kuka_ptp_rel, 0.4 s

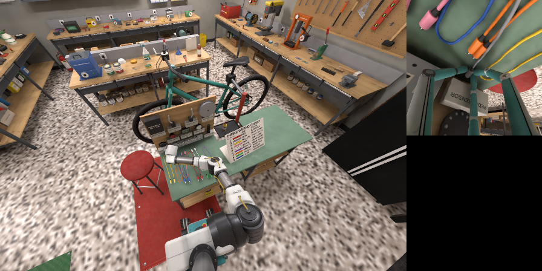R joints 59 5 -88 62 42 -53 -34, 714 112 14, 44 21 -87, -26 96 10, 10, tips 0 -24 199, 5 2 201, -5 2 201. Torso joints 487. Base. Camera 12 -26 1166, 57 -17 -80, -30 -95 -1

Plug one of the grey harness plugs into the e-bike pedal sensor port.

PTP_REL {A1 -0.19, A2 -0.45, A3 -0.10, A4 -0.90, A5 0.02, A6 0.46, A7 -0.21}
GRIP(0.0)
SET_thumb({thumb_x 0.0, thumb_y 6.0, thumb_z -0.3})
SET_index({index_x -5.4, index_y -3.9, index_z -2.3})
SET_middle({middle_x 5.4, middle_y -3.1, middle_z -2.0})
